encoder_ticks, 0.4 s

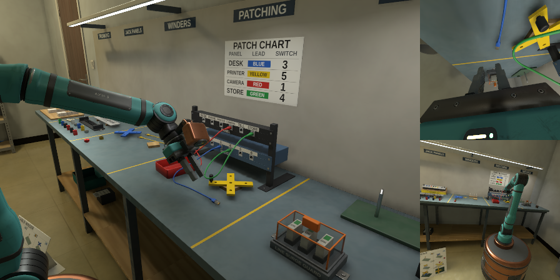R joints 57 -10 120 -45 59 86, 235 -523 921, -36 -57 -74, 85 -53 0, 25. Base. Camera -508 -619 1284, 95 7 -31, 7 -100 0
2701,1931,3417,1530,2714,3022,25,0,0,2048

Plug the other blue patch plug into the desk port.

2709,1992,3432,1465,2669,3233,21,0,0,2048
